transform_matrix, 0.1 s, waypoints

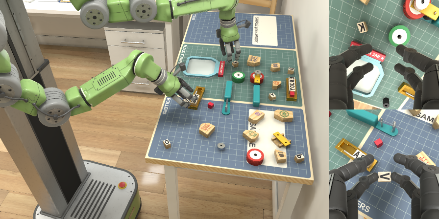R 502 168 97, 54 38 -75, 58 -81 1, 30, tips 18 -23 146, 18 23 147, -18 18 148, -18 -17 147. L 596 460 107, 12 7 -99, 51 -86 0, 37, tips 18 26 147, 18 -27 147, -18 -27 147, -18 27 146. Base. Camera 776 -738 916, -28 68 -68, 94 33 -6
right matrix: 0.609 0.581 0.540 0.502 0.442 -0.814 0.376 0.168 0.658 0.009 -0.753 0.097; gripper: 0.030; thumb: 0.018 -0.023 0.146; index: 0.018 0.023 0.147; middle: -0.018 0.018 0.148; ring: -0.018 -0.017 0.147
left matrix: 0.852 0.510 0.118 0.596 0.504 -0.860 0.072 0.460 0.139 -0.002 -0.990 0.107; gripper: 0.037; thumb: 0.018 0.026 0.147; index: 0.018 -0.027 0.147; middle: -0.018 -0.027 0.147; ring: -0.018 0.027 0.146
base: 0.000 0.000 0.000

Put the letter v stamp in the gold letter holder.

right matrix: 0.386 0.857 0.341 0.504 0.645 -0.515 0.565 0.221 0.660 0.002 -0.751 0.098; gripper: 0.031; index: 0.018 0.024 0.146; middle: -0.018 0.010 0.145; ring: -0.018 -0.010 0.145
left matrix: 0.857 0.499 0.128 0.597 0.494 -0.867 0.069 0.461 0.146 0.004 -0.989 0.106; thumb: 0.018 0.027 0.147; ring: -0.018 0.028 0.147
